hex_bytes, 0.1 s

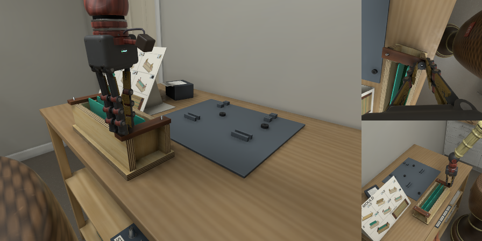R -130 183 417, 1 100 0, -45 0 -89, 24. Base. Camera 325, -1 40 92, 100 1 0

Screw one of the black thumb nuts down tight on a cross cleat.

8008008007FD801ADFFFF800800800
